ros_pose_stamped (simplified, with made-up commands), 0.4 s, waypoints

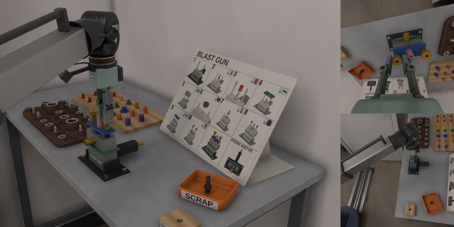R 866 469 162, 0 0 -100, 15 99 0, 24. Camera 447 -315 522, 58 72 -37, 78 -63 1
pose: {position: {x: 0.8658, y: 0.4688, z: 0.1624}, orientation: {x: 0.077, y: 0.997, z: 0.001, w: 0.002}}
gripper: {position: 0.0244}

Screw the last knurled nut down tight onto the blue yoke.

pose: {position: {x: 0.8658, y: 0.4687, z: 0.1614}, orientation: {x: 0.595, y: 0.804, z: 0.000, w: 0.002}}
gripper: {position: 0.0000}
